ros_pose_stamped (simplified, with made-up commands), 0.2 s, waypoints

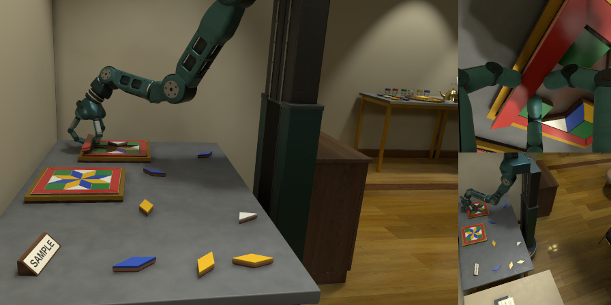R 478 -289 32, 0 0 -100, -100 6 0, 27, tips 0 -25 136, 17 10 135, -18 10 135. Base. Camera 420 1167 419, -28 -92 -27, -96 27 7
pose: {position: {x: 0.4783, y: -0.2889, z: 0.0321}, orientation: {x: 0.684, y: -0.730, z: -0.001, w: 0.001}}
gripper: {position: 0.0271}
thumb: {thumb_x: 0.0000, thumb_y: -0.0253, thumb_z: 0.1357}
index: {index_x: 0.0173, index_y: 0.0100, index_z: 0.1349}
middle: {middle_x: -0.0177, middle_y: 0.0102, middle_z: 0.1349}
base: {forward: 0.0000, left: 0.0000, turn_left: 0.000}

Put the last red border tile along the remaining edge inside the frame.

pose: {position: {x: 0.4784, y: -0.2901, z: 0.0277}, orientation: {x: 0.683, y: -0.730, z: -0.001, w: 0.001}}
gripper: {position: 0.0121}
thumb: {thumb_x: 0.0000, thumb_y: -0.0183, thumb_z: 0.1319}
index: {index_x: 0.0153, index_y: 0.0050, index_z: 0.1326}
middle: {middle_x: -0.0167, middle_y: 0.0062, middle_z: 0.1337}
